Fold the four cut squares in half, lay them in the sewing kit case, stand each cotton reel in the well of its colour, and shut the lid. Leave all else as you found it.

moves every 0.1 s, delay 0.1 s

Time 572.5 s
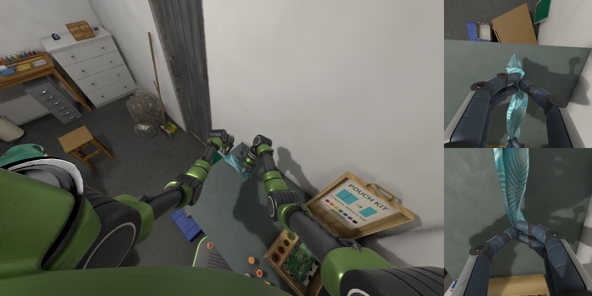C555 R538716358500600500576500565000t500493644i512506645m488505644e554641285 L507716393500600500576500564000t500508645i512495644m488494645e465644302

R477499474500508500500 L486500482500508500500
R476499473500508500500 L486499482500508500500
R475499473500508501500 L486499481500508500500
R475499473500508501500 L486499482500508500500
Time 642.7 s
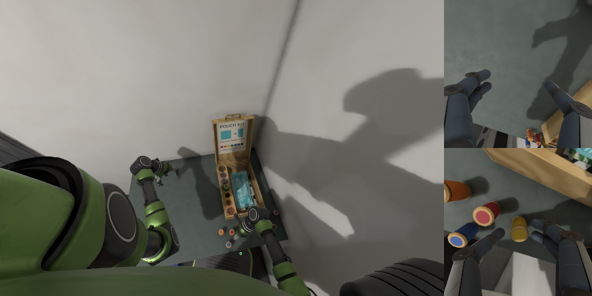C555 R527744278500600500579500561044t500469645i512530647m488530647e561656211 L420713346500600500583500556089t500553646i512447647m488448647e446658259

hold
hold
R500500500
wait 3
Rt500504500i500495500m500495500
Rm500494500
Rt500505500i500494500
Rt500504500i500494500m500494500
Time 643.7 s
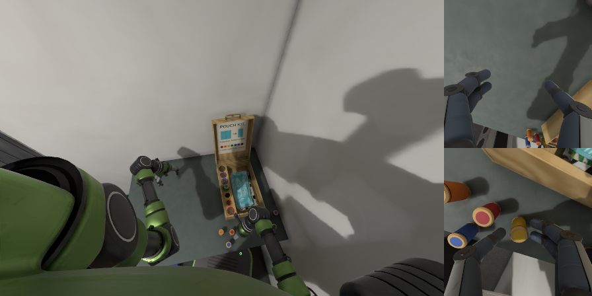C555 R527744278500600500579500561040t500471645i512528647m488528647e561656211 L420713346500600500583500556089t500553646i512447647m488448647e446658259

Rt500504500i500494500m500494500
Rt500504500i500494500m500494500
Rt500504501i500494500m500494500
Rt500504501i500494500m500494500
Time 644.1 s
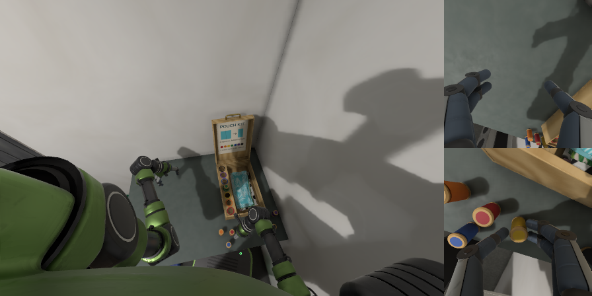C555 R527744278500600500579500561026t500477645i512520647m488520647e561656211 L420713346500600500583500556089t500553646i512447647m488448647e446658259

Rt500499500i500494500m500499500
R500500499t500504498i500497498m500497498
Rt500509496i500495497m500494497
Rt500511496i500495497m500493497
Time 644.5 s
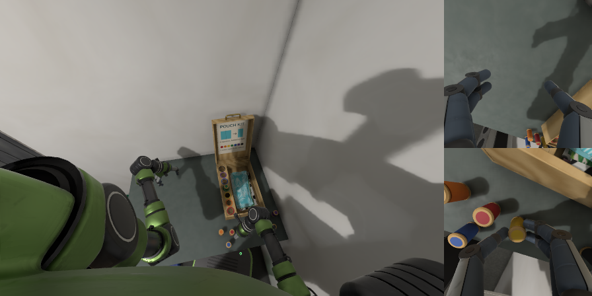C555 R527744278500600500579500561023t500477646i512517647m488517647e561656211 L420713346500600500583500556089t500553646i512447647m488448647e446658259

Rt500508498m500495499
hold
Rm500494498
hold
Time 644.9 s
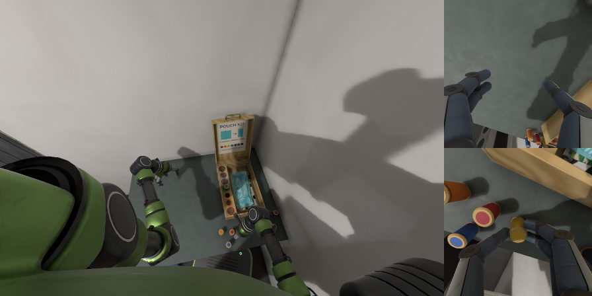C555 R527744278500600500579500561021t500479645i512517646m488517647e561656211 L420713346500600500583500556089t500553646i512447647m488448647e446658259

Rt500508498
Rt500508497i500494498
hold
R500498499t500509497i500493498m500493498
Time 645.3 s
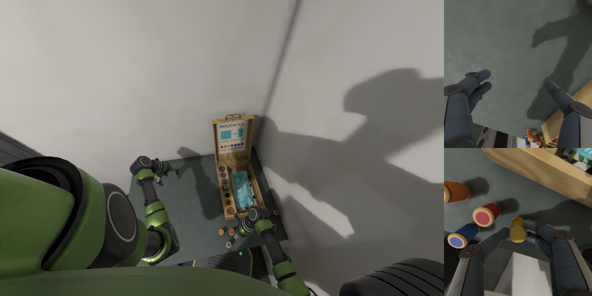C555 R527744278500600500579500561021t500479645i512517646m488517646e561656211 L420713346500600500583500556089t500553646i512447647m488448647e446658259

R500495499
R500489499500501500500
R500481499500502500500
R500471499500504500500
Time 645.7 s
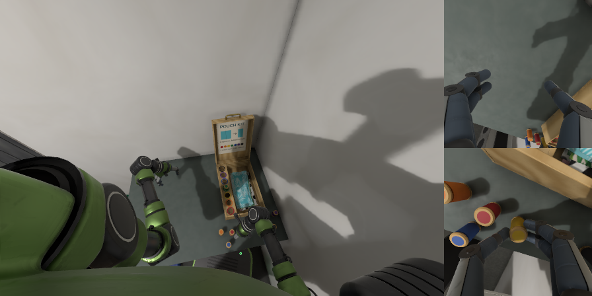C555 R527742278500600500580500561021t500480645i512517646m488517647e561656211 L420713346500600500583500556089t500553646i512447647m488448647e446658259

R500463500500507500500t500509497i500492497m500492497
R498458504500511500500
R496456511500516500500
R492462520500517500500t500510497
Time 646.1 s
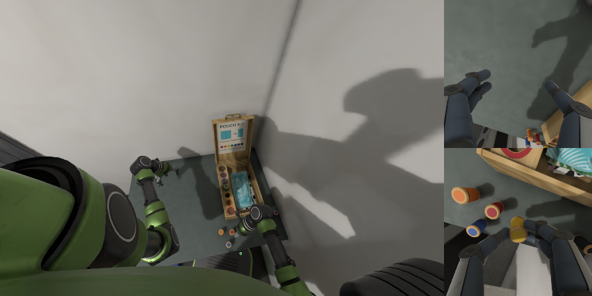C555 R527732279500600500584500555020t500480645i512517646m488517646e562655207 L420713346500600500583500556089t500553646i512447647m488448647e446658259

R488472530500516500500
R485482538500512500500
R483488543500509500500
R482492545500507500500
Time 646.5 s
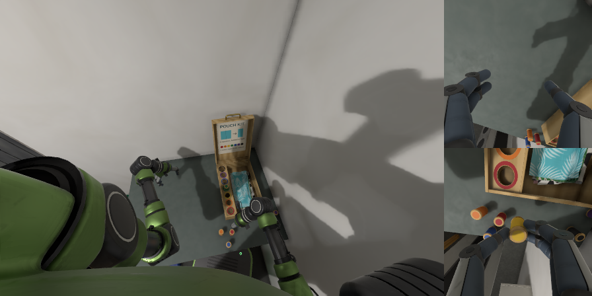C555 R523721288500600500592500539020t500480645i512517646m488517646e561656211 L420713346500600500583500556089t500553646i512447647m488448647e446658260

R482494546500506500500
R482495545501505501500
R482496545501504501500
R483496544501504500500
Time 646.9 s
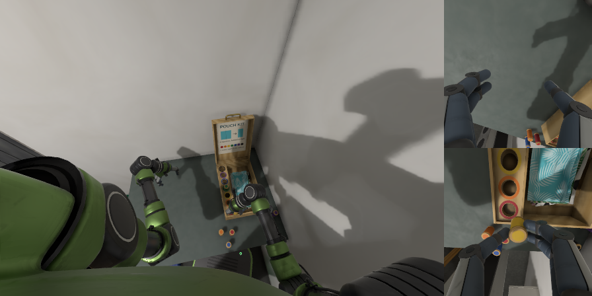C555 R517719303500600500595500532020t500480645i512517646m488517646e557658225 L420713345500600500583500556089t500553646i512447647m488448647e446658259

R483497544500504500500
R484500541500504500500
R485504537
R488508530501503500500
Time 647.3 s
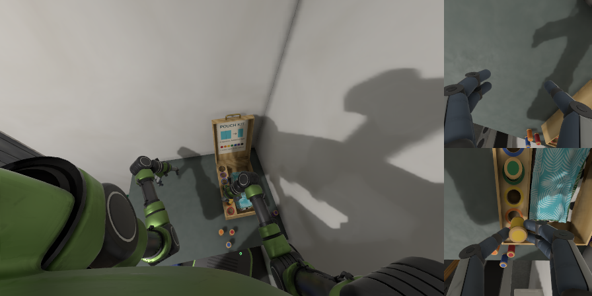C555 R511718317500600500596500528020t500480645i512517646m488517646e553658240 L420713345500600500583500556089t500553646i512447647m488448647e446658259

R492511522
R495512513
R498510506
R499507502
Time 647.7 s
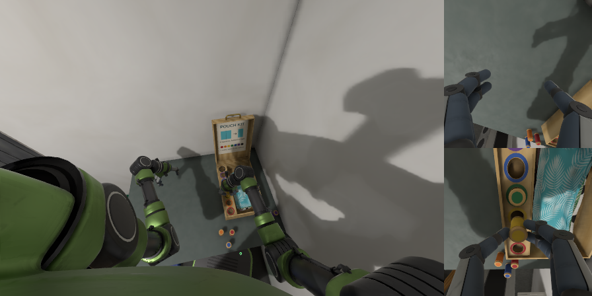C555 R508722326500600500597500525020t500480645i512517646m488517646e550657248 L420713345500600500583500556089t500553646i512447647m488448647e446658259

hold
hold
hold
R501499499
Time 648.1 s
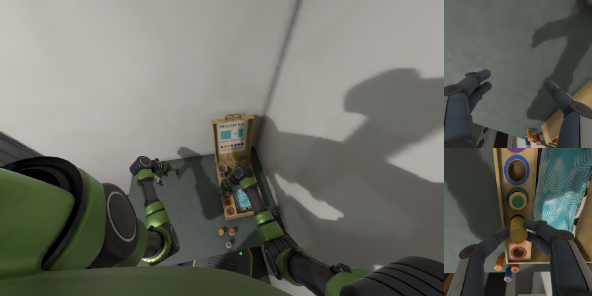C555 R508724327500600500597500525020t500480645i512517646m488517646e550657249 L420713345500600500583500556089t500553646i512447647m488448647e446658259

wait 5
R501499498
hold
hold
R501500499
hold
hold
R500500499
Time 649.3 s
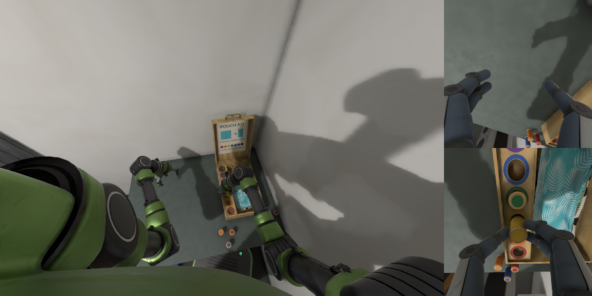C555 R508724327500600500597500525020t500480645i512517646m488517646e550657249 L420713345500600500583500556089t500553646i512447647m488448647e446658259

R500501499
R500503499
R500505499
R500507499
R500508499
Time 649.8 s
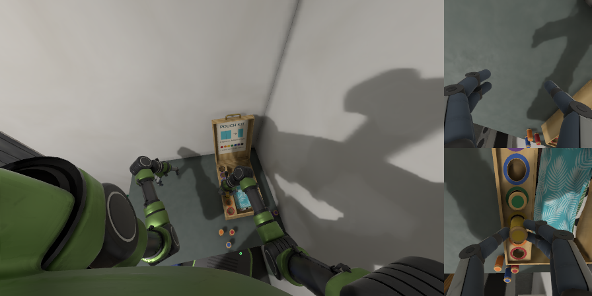C555 R508725327500600500597500525020t500480645i512517646m488517646e550657249 L420713345500600500583500556089t500553646i512447647m488448647e446658259

R501508499
R501508499
R501507499
R501505499
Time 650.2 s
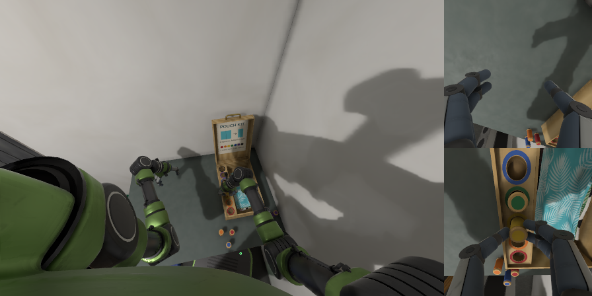C555 R508728327500600500597500525020t500480645i512517646m488517646e550656250 L420713345500600500583500556089t500553646i512447647m488448647e446658259

R500503499
hold
hold
hold
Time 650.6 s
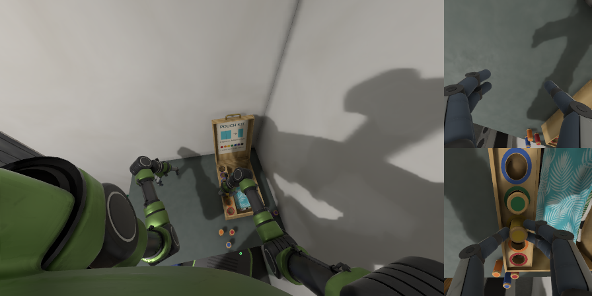C555 R508729327500600500597500525020t500480645i512517646m488517646e550656250 L420713345500600500583500556089t500553646i512447647m488448647e446658259

Rt500507498i500494498m500494498
Rt500502499i500498499m500498499
Rt500499500i500501500m500501500
Rt500498500i500502500m500502500
Rt500497500i500503500m500503500
Rt500496500i500504500m500504500
Rt500491500i500510500m500511500
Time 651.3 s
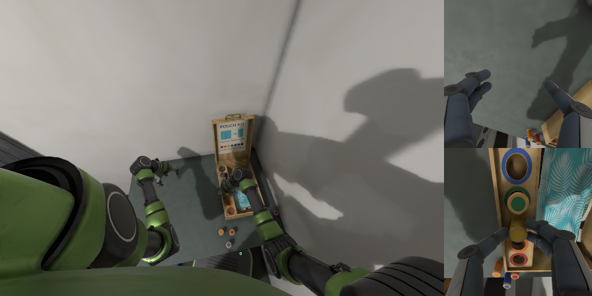C555 R508729327500600500597500525025t500477645i512520646m488519646e550656250 L420713345500600500583500556089t500553646i512447647m488448647e446658259

Rt500494500
Rt500496500
Ri500503500
hold
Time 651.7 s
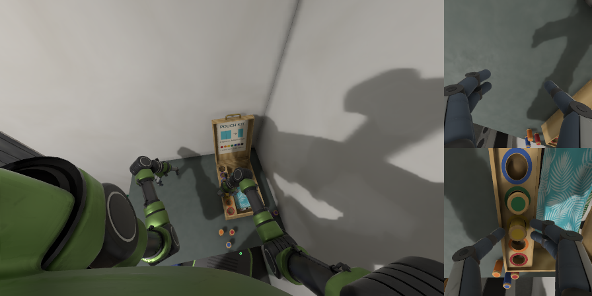C555 R508729327500600500597500525042t500470645i512528646m488529647e550656250 L420713345500600500583500556089t500553646i512447647m488448647e446658259

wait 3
R501499499
R501495499
R501489498
R500479495
R499472490
